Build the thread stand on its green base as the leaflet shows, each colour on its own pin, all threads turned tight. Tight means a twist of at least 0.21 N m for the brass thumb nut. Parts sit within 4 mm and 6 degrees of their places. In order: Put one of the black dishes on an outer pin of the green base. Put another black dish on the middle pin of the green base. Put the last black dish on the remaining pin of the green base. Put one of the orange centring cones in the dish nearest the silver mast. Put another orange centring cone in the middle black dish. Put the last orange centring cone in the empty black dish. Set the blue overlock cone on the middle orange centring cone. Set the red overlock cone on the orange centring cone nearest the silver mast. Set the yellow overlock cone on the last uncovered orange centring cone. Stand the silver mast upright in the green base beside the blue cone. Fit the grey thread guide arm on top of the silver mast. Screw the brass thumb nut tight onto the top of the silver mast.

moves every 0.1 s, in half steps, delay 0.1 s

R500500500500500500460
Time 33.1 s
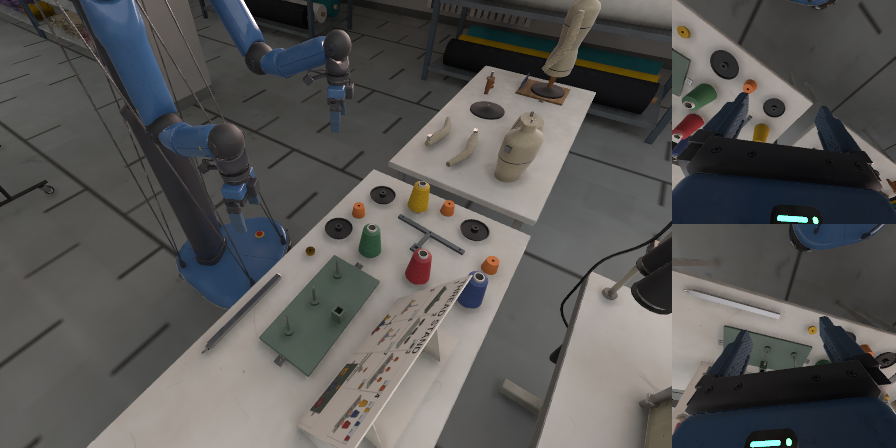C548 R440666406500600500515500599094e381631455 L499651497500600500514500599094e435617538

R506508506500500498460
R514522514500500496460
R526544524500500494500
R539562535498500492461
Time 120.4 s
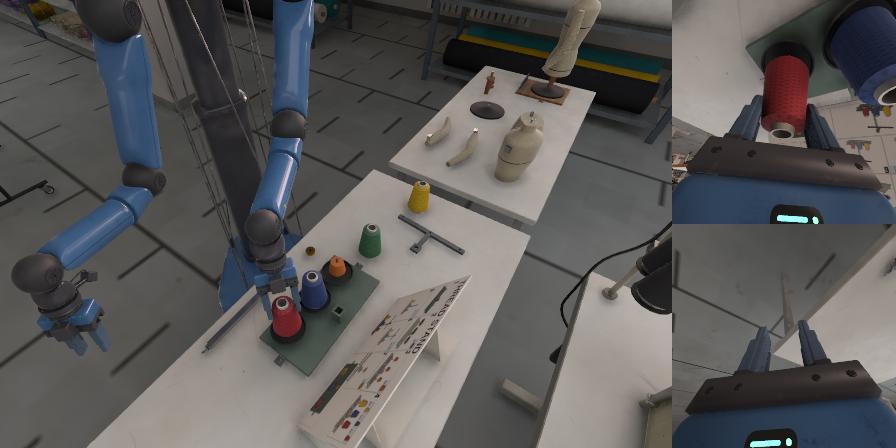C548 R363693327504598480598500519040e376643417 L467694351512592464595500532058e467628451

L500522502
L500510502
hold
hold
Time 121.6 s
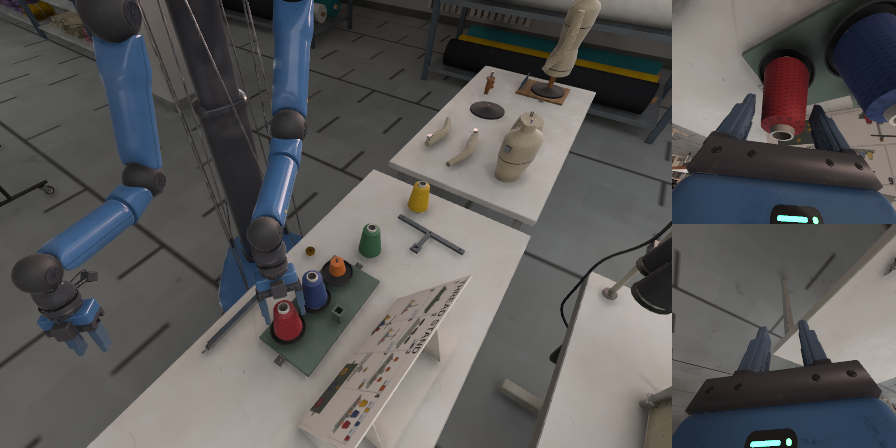C548 R363693327504598480598500519040e376643417 L467698351512593464595500532076e466627450

L506442504498500500514
L514422512498498500500
L529430534500496500500
L553462563502492500500
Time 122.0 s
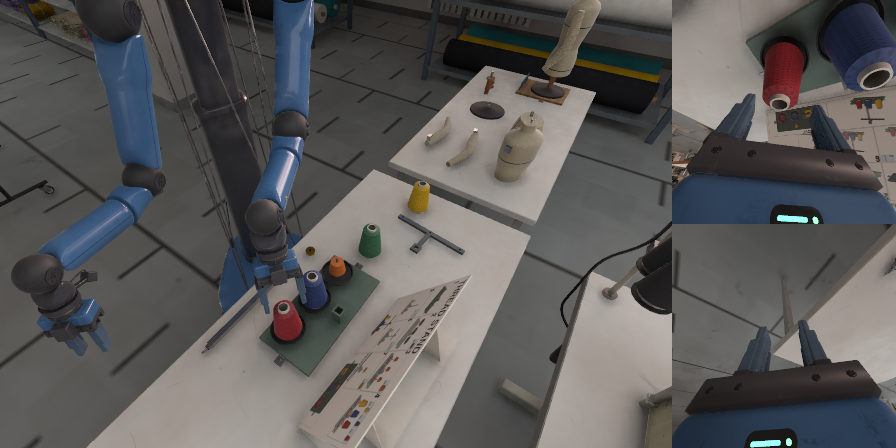C548 R363693327504598480598500519040e376643417 L469684353513592463594500533084e467630454

L569490581502490500500
L573502585500488500500
L573506587500488500500
L573506587500488500500
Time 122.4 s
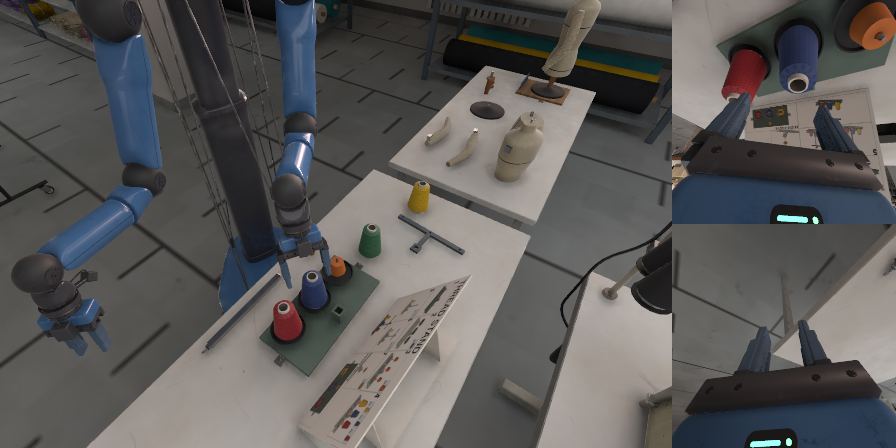C548 R363693327504598480598500519040e376643417 L484682370515592465592500540090e472639468

L573504585500488500500
L573504585502488500500
L573504585502490500500
L573506585502490498500
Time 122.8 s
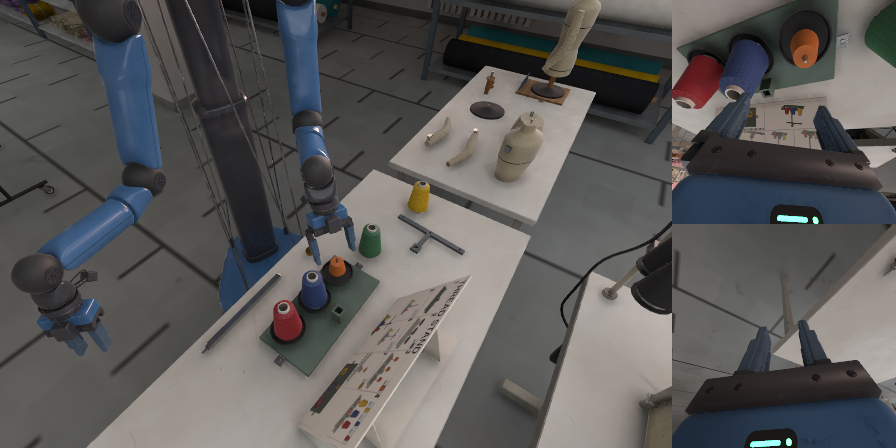C548 R363693327504598480598500519040e376643417 L500683389518592466588500547090e475645484

L571506585500488498500
L571504585500488500500
L571504585500488500500
L573504585502488500500
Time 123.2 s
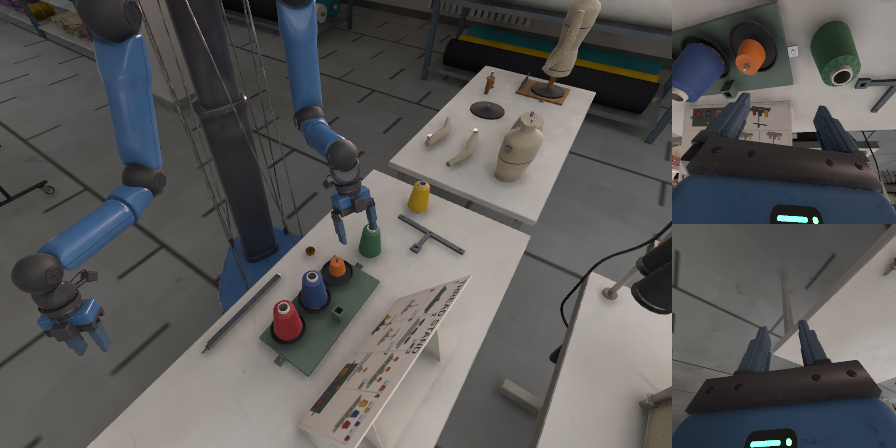C548 R363693327504598480598500519040e376643417 L516684408520592468584501554090e476648498

L573504583502488500500
L571504583500488498500
L571504583500490498500
L571504585502490500500
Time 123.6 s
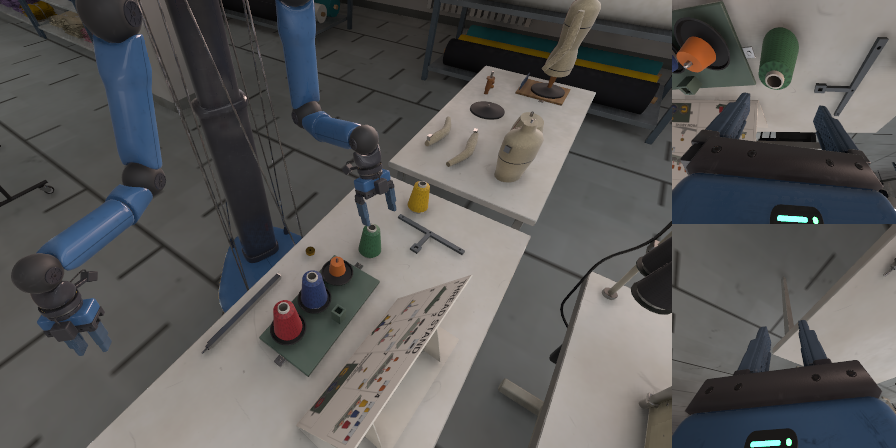C548 R363693327504598480598500519040e376643417 L532685426523592470579500561090e473649506

L573502585502488500500
L573504585502488498500
L571504585500488498500
L571504585500488500500
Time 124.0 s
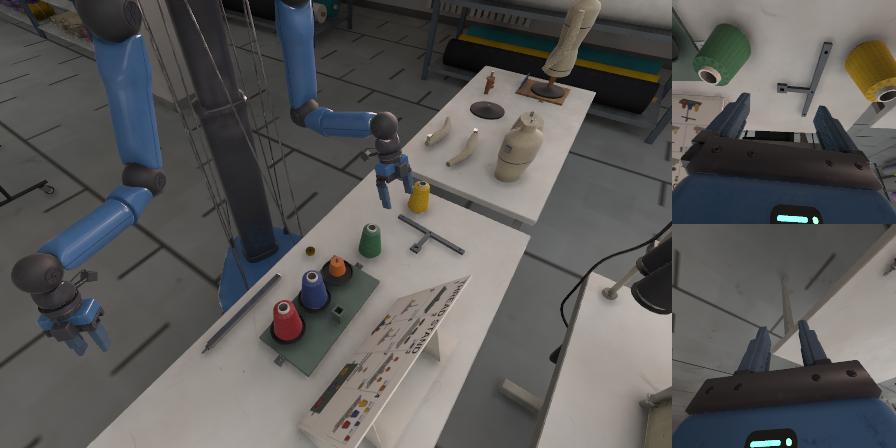C548 R363693327504598480598500519040e376643417 L548685445525593472574500568090e471649509

L573504583502488500500
L573504583502490500500
L565506577502490500500
L557508565502490498500
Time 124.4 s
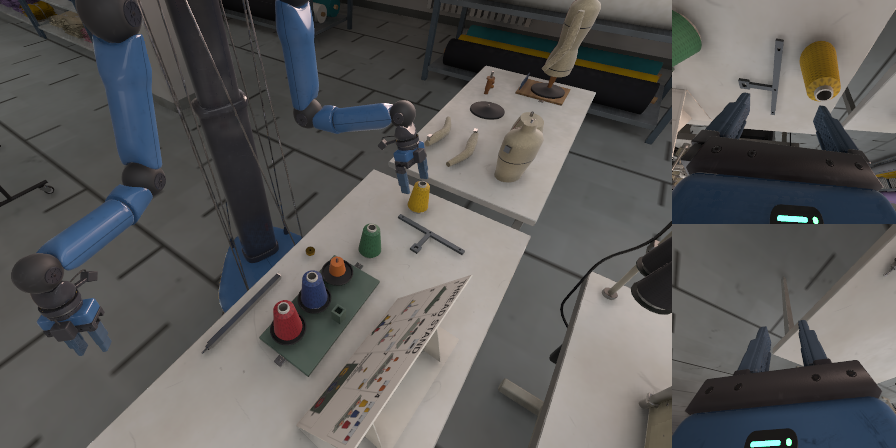C548 R363693327504598480598500519040e376643417 L563686463527593474568501573090e474649508

L541514547
L524518528500496500500
L510516514
L504508504
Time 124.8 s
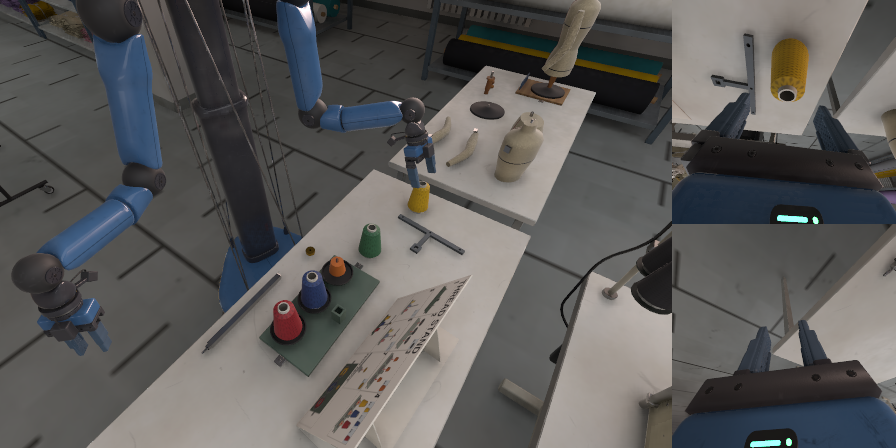C548 R363693327504598480598500519040e376643417 L571690472528593476565500576090e478648507

hold
hold
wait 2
L500520500
L500540500
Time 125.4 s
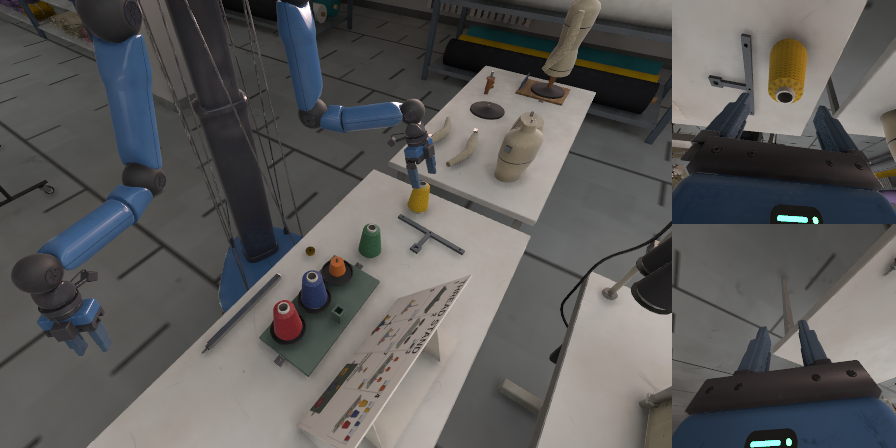C548 R363693327504598480598500519040e376643417 L571690472528593476565500576090e478648507

L500548500
L500544500
L498538502
L498528502500500498460
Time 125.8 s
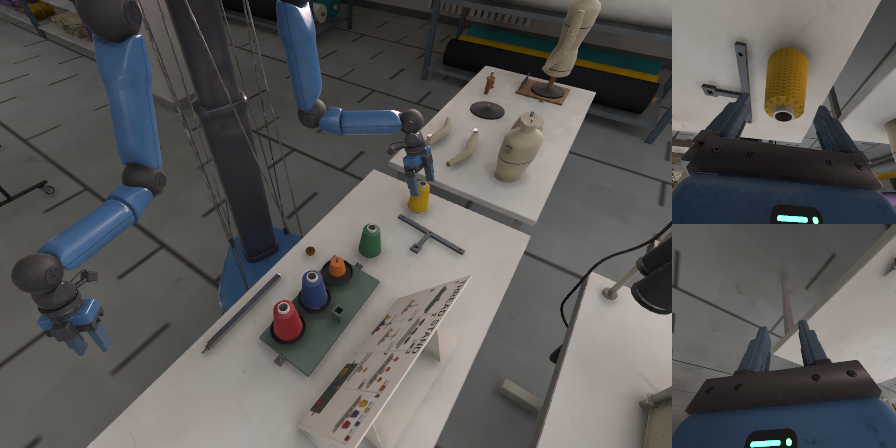C548 R363693327504598480598500519040e376643417 L571700472528593476565500576090e477648507

L500516500500500498460
L500508500500500500460
hold
L502500500500500500461
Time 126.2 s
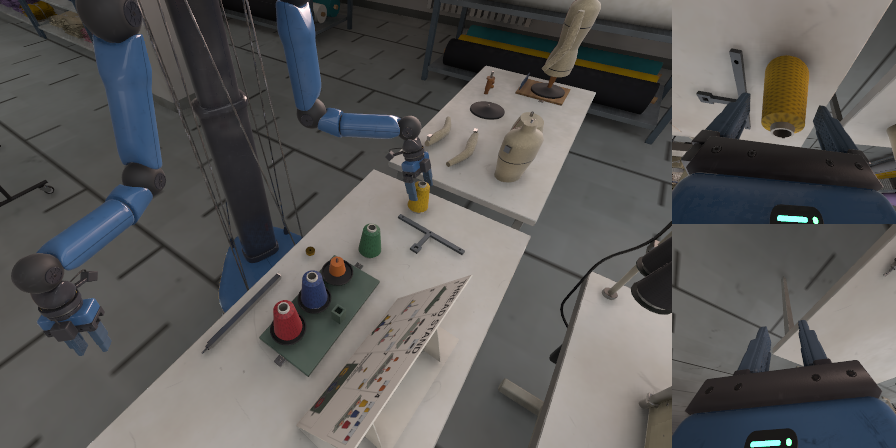C548 R363693327504598480598500519040e376643417 L571704472529593476565500576083e477648507

hold
L500498500
hold
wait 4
L498496500
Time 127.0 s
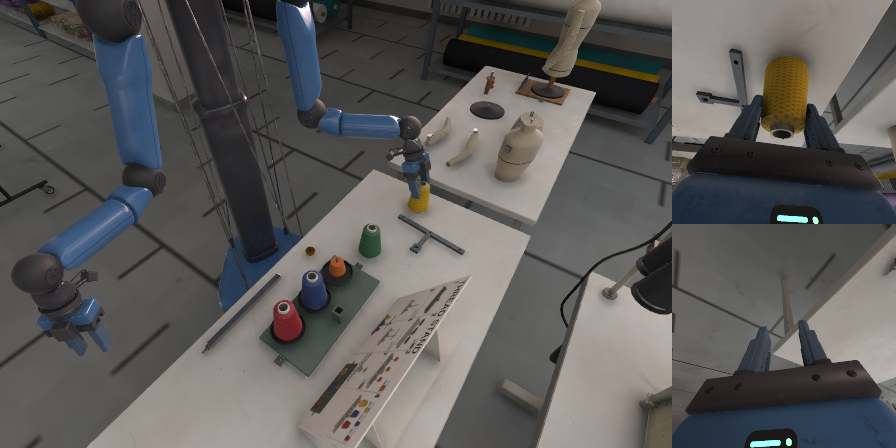C548 R363693327504598480598500519040e376643417 L571704472529593476565500576057e477648507

hold
hold
hold
L496482498
L490464490
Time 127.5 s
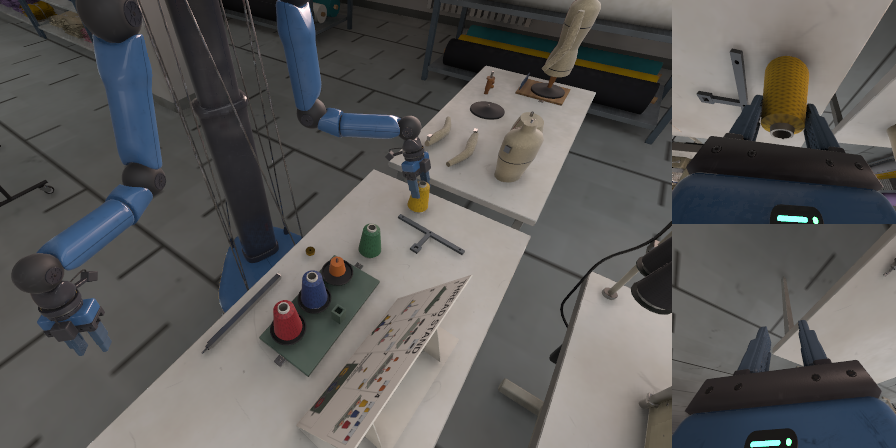C548 R363693327504598480598500519040e376643417 L571704472529593476565500576057e477648507

L471456468500504500500
L451454447500506500500
L439450437500506500500
L437450433500508500500
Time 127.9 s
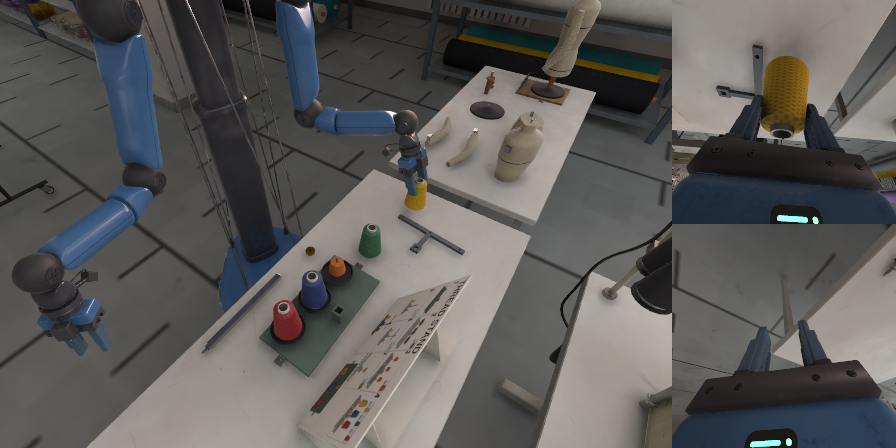C548 R363693327504598480598500519040e376643417 L565696466528593476566499575057e473649508

L437450433500508500500
L437450431498508502500
L437450431498508502500
L437450431500508500500
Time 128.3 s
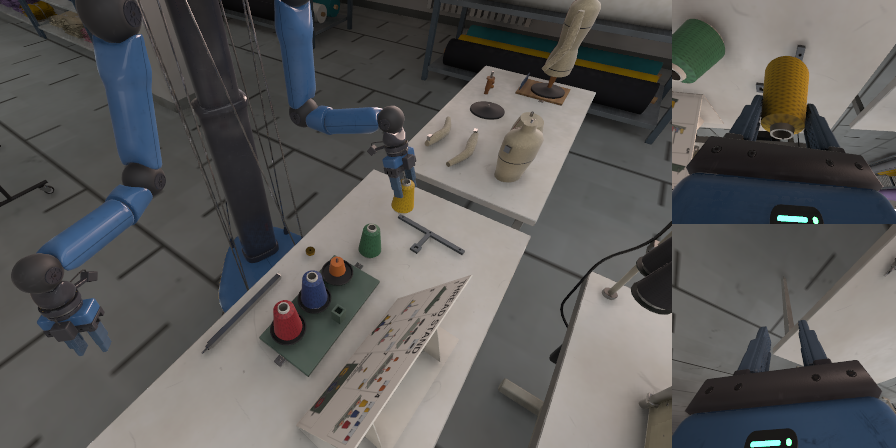C548 R363693327504598480598500519040e376643417 L551684451527593474570499571057e470649510

L439450433500508500500
L437450431498508500500
L437450431498508500500
L437450431500508502500
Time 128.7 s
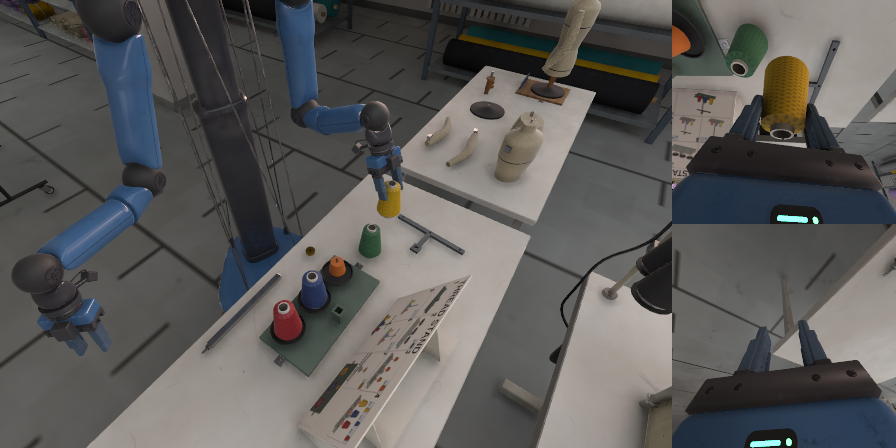C548 R363693327504598480598500519040e376643417 L537674436526593473574499567057e472649508

L437450431500508502500
L439450431500506500500
L437452431500506500500
L435458429500508502500
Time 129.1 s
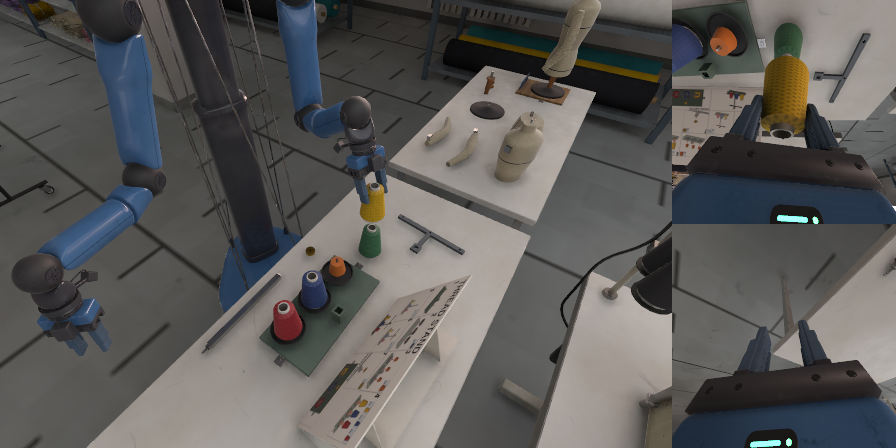C548 R363693327504598480598500519040e376643417 L523663421524593472578499563057e476648500

L433482429498508502500
L435508429498508500500
L443540439500508500500
L455562451500506500500
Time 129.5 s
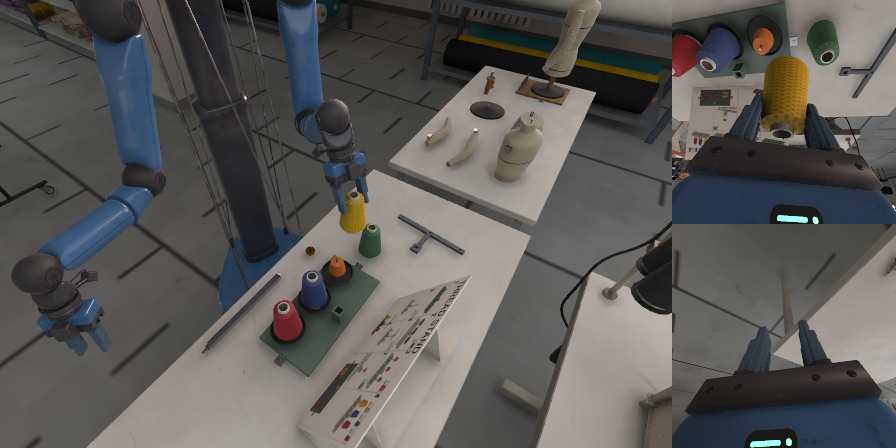C548 R363693327504598480598500519040e376643417 L508659406522593470581499559057e477646489

L467570465498504500500
L476562478
L486546486500502502500
L492530492
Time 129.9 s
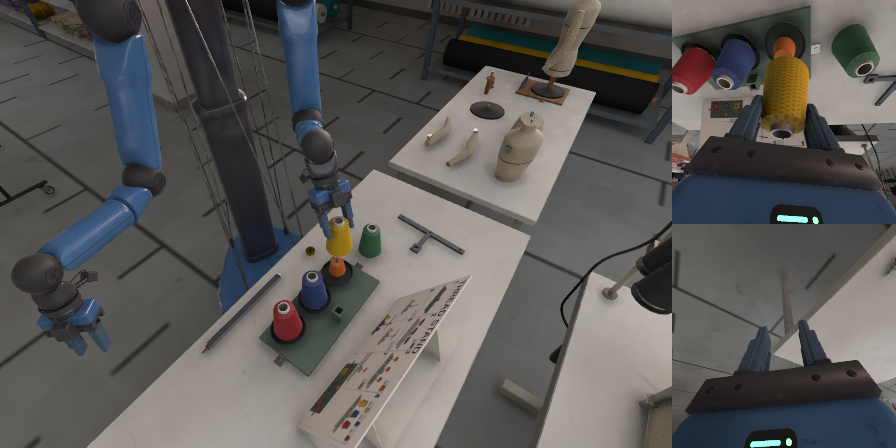C548 R363693327504598480598500519040e376643417 L500673397522593469583499556057e475646489

L496514496500502500500
L498504500
hold
hold
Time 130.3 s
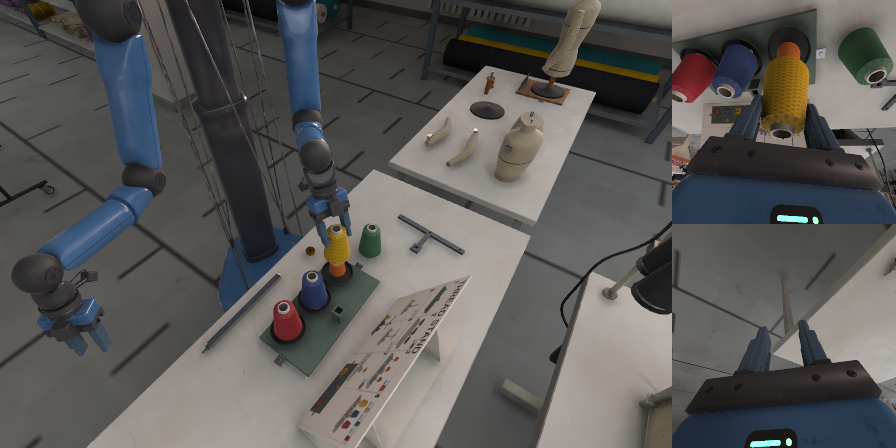C548 R363693327504598480598500519040e376643417 L499677396521593469583500555057e475646489

L500508500498500500500
L500520500
L500532500
L500538502
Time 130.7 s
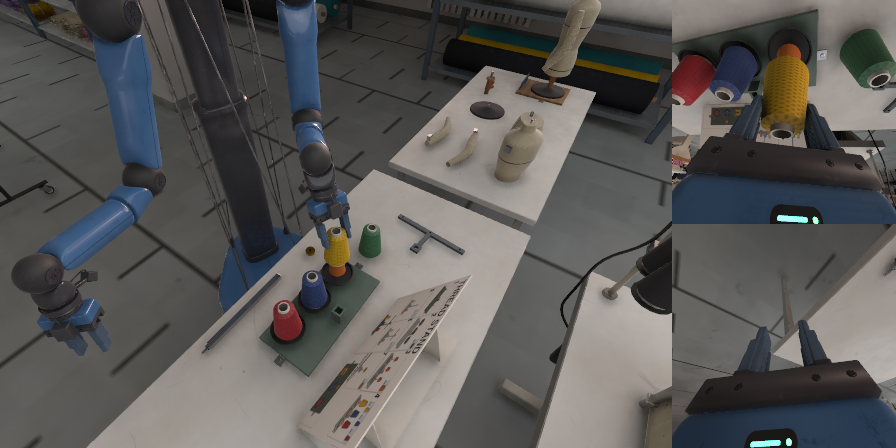C548 R363693327504598480598500519040e376643417 L499680396521593469583500555057e474647490

L500546502
L500550502
L500550502
L500546500
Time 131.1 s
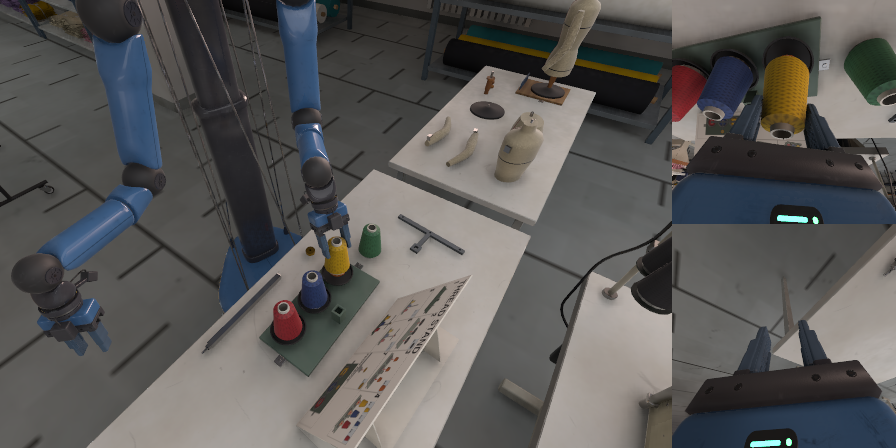C548 R363693327504598480598500519040e376643417 L499691396521593469583500555057e474647493

L500534500
L500522502
L500510502
hold
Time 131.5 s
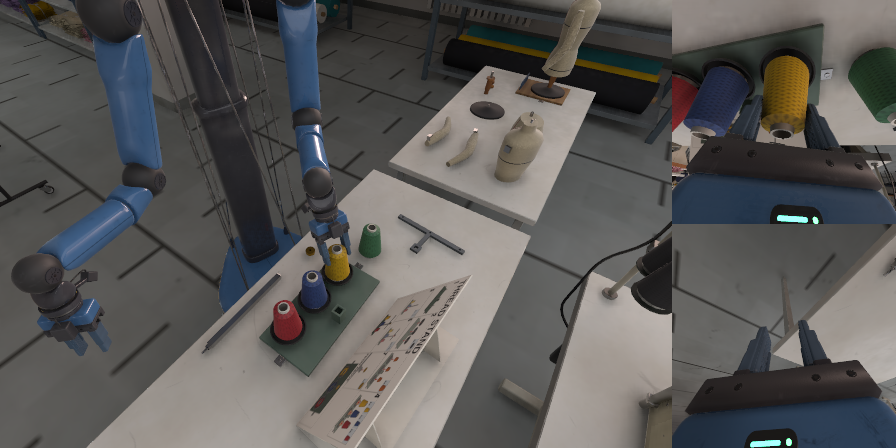C548 R363693327504598480598500519040e376643417 L499698396521593469583500555057e474647493

hold
R518502510506506500505 L500502500500500500519
R538506523512514502500
R557510533516520504500
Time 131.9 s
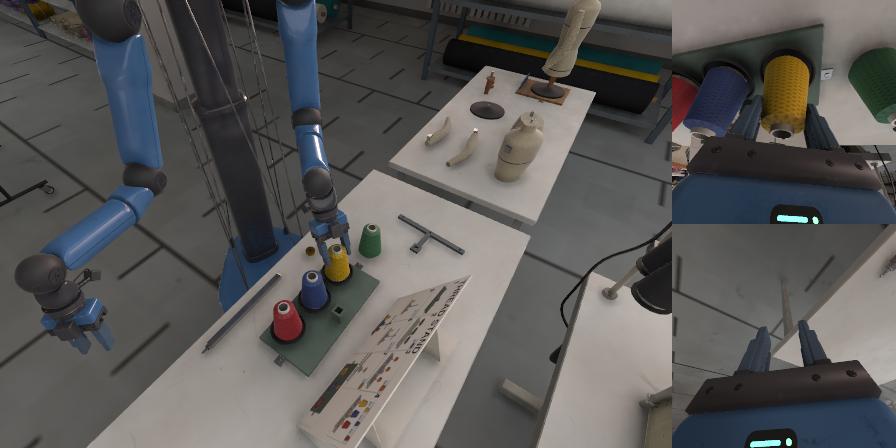C548 R365693329503598483599499516040e376643417 L499698396521593469583500555057e474647493

R571512541520524502500
R577512543524526500500 L500500500
R579512545526528500500 L500496500
R579512545524528498500 L498478500
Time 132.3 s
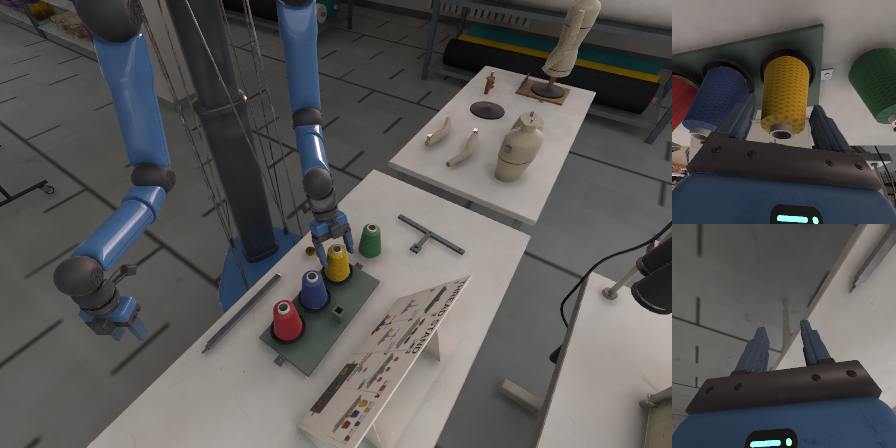C548 R381696338500600498600500497045e381644419 L499698396521593469583500555076e474647493

R581512545524528496500 L500458502
R581510545524528494500 L508438512504500502500
R581510545524526494500 L518430528510500506500
R581510545522526492500 L533446553518500512500
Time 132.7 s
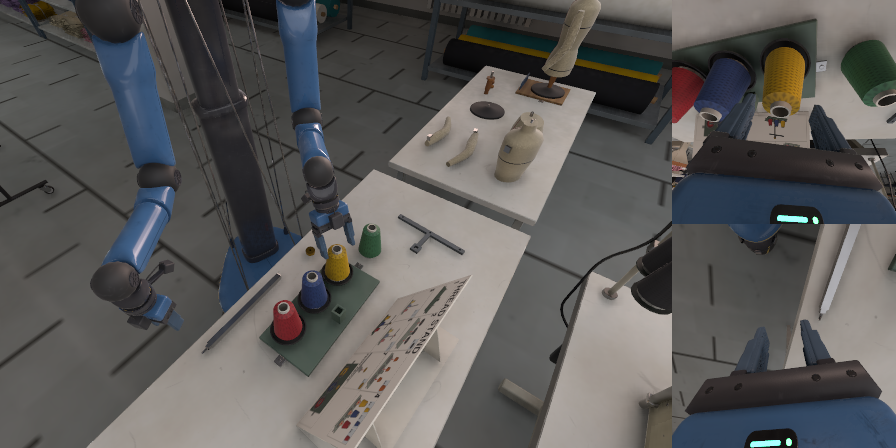C548 R399698348503599516597500476045e386643418 L500688398520593470583500555076e474647493

R583510545522528490500 L549470571524500516500
R583510543522528490500 L549482571526500516500
R583510543522528490500 L539486563522500514500
R577508539520526488500 L527490546516500510500
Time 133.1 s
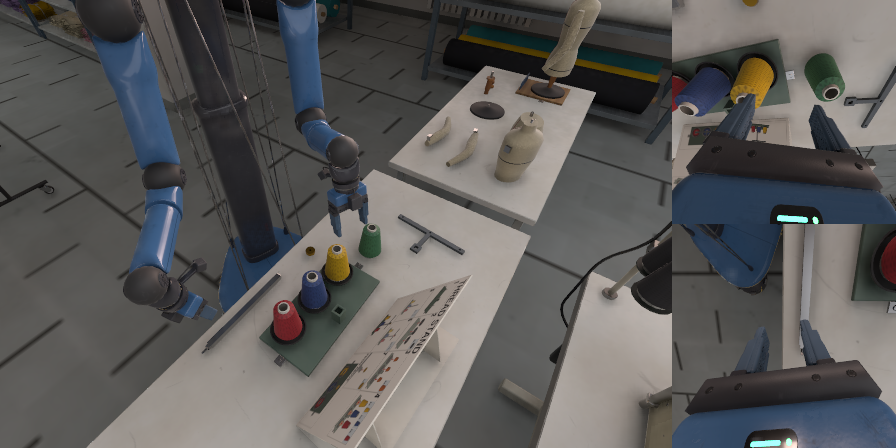C548 R417701357514594530590501456045e389643417 L509681412509599486584500555076e477647492

R567508533516522488500 L517492530512500506500
R550506525512516490500 L510494514
R534502517508512494500
R516500508 L500500500
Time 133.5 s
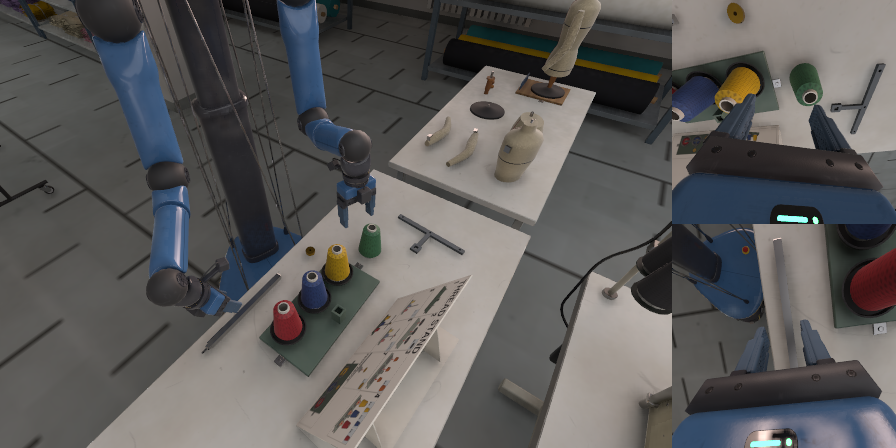C548 R430703364525589538583500444045e392643418 L513680417505600493584500555076e479647491

hold
R500500500500500498500
hold
hold
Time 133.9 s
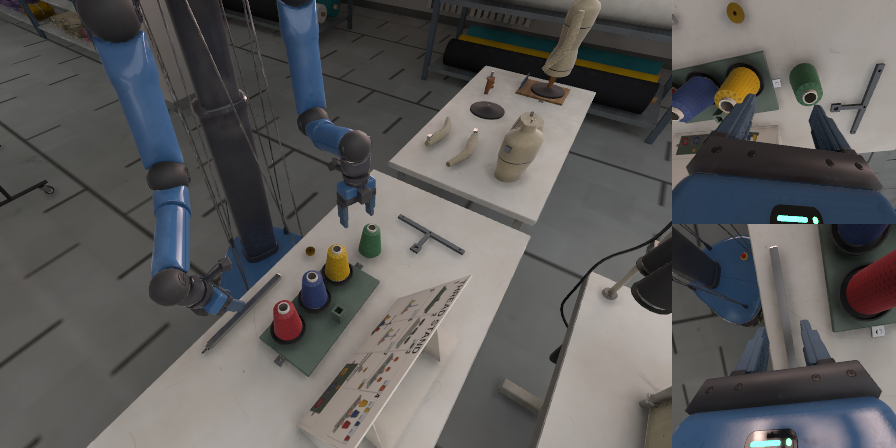C548 R432703364527588538582500442045e392643418 L513680417505600493584500555076e479647491

hold
hold
hold
L500502500
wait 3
R500518500
